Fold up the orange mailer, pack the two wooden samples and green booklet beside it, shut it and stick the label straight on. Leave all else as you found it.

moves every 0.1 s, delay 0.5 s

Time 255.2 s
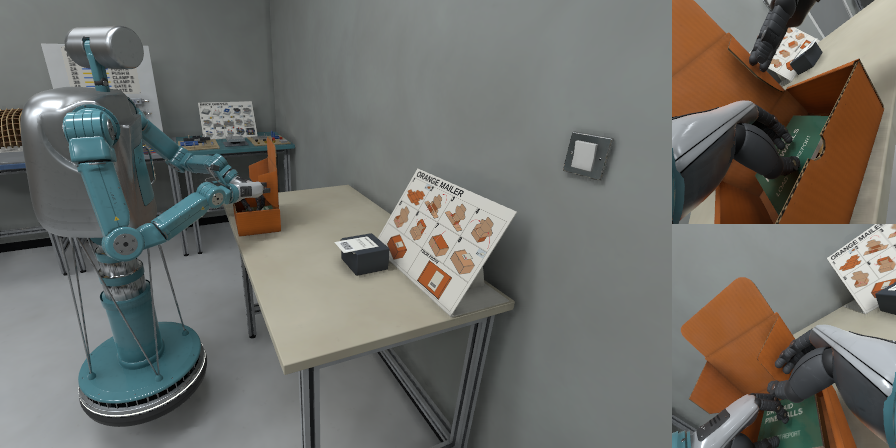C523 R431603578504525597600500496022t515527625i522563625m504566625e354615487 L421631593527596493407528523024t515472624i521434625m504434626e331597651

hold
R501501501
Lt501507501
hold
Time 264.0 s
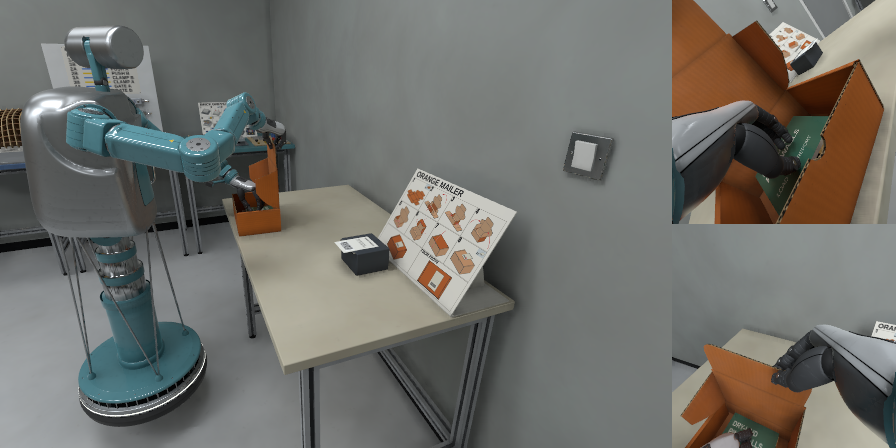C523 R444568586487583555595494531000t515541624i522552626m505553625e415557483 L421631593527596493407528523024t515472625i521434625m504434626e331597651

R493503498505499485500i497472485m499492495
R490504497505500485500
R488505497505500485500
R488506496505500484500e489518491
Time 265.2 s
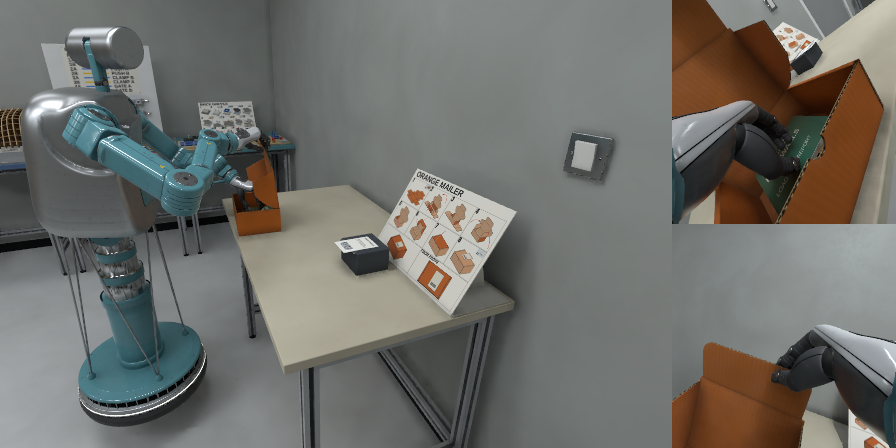C523 R433570582537559572567430522000t517542624i521555627m504552624e403578471 L421631593527596493407528523024t515473624i521434625m504434626e331597651

R496512499505500485500
R497513499505500484500
R498513500505501484500
R498513500505501485500
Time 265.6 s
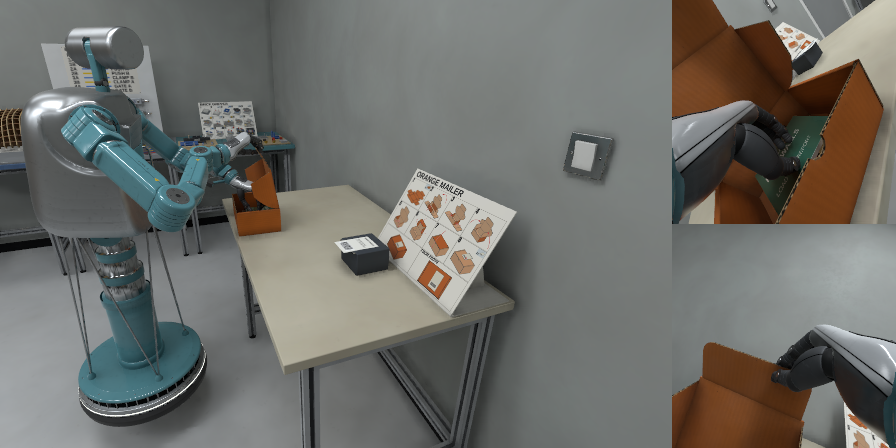C523 R429572581549543575550415516000t517542624i521555627m504553624e396587468 L421631593527596493407528523024t515473624i521434625m504434626e331597651

R499513500505500485500t502532483e493508504
R501514500505500484500e500503505 Lt500507501
R502514501505500484500
R503514501504500485500
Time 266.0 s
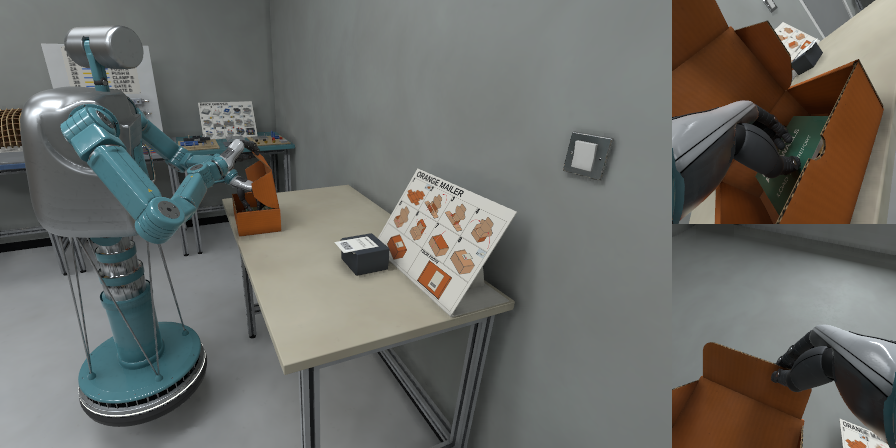C523 R427575580556528578533406511000t517543624i522555627m504553624e388595468 L421631593527596493407528523024t515472625i521434625m504434626e331597651

R503513501504500487500e508498510
R503511501504500489500e508498510
R502507501502500493500
hold
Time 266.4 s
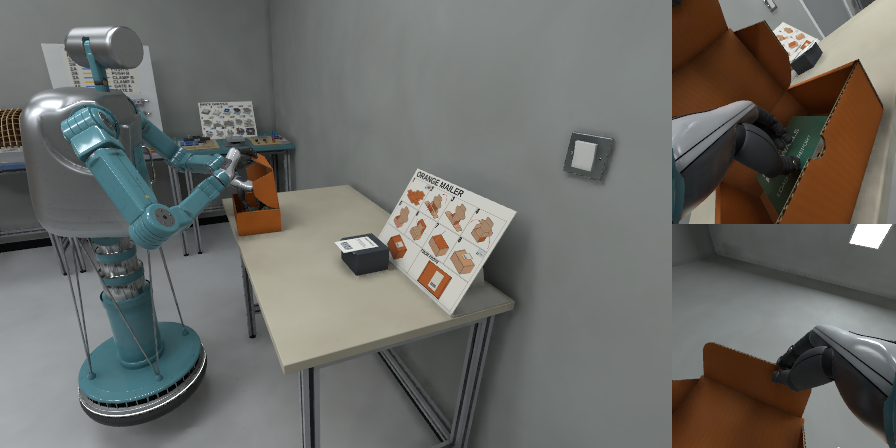C523 R426580580561507579508400502000t516543624i522555627m504553625e386597470 L421631593527596493407528523024t515472625i521434625m504434626e331597651

hold
Rt501529485i497472486m500493497
Rt500514495i499487495m500497499
Rt500499500i500501500m501500500
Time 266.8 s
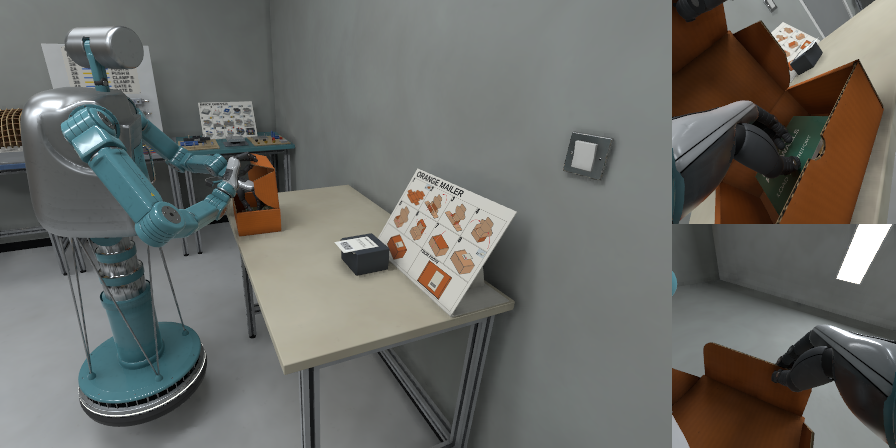C523 R426583580560493580492400497000t516543624i522554627m504553625e388596473 L421631593527596493407528523024t515472625i521434625m504434626e331597651

Rm500501500
Rt500498500i499501500m500502500
Ri500501499m500502499 Lt500507500
R501501501t500496500i500502499m500503499
Rt500491500i500509498m500510499
Rt499488500i499511498m500514500
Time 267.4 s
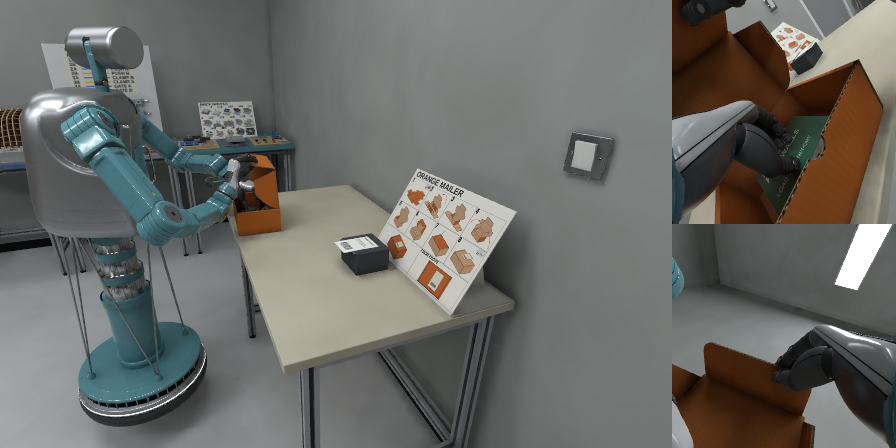C523 R426583580560493579492400497000t516541624i522557627m504555625e389596473 L421631593527596493407528523024t515472625i521434625m504434626e331597651

Ri499509497m500513500
Rm500504500 Lt500507502
Ri500499498m500497500
Ri500496499m500495500
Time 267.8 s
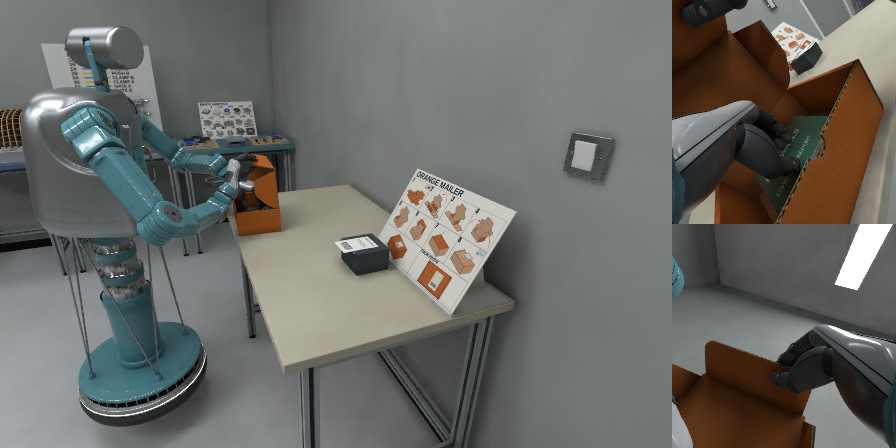C523 R426583580560493579492400497006t516539624i522561627m504559625e389596473 L421631593527596493407528523024t515473624i521434625m504434626e331597651

Ri500495500 Lt500506502
Ri500494500
Ri500493500
Ri500493500
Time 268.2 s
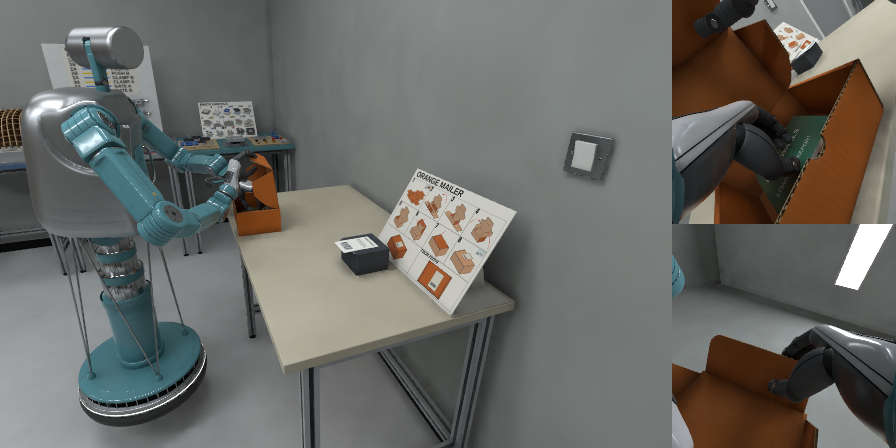C523 R426583580560493579492400497029t515528624i521573624m504570625e389596473 L421631593527596493407528523024t515473624i521434625m504434626e331597651

hold
Ri500494500
Lt501507501
hold
